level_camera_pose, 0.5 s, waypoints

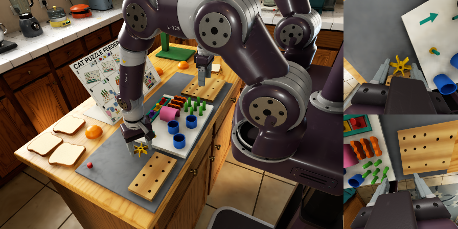R 118 506 861, 0 100 0, 45 0 89, 67. L -147 590 538, -1 100 1, 89 1 46, 57. Base. Camera 640, -4 63 77, 100 6 0
R529627465500600500545500589067 L463648385499600501589501546057 B500500500

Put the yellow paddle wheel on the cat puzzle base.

R530627465500600500545500589067 L472638402499600501553500585047
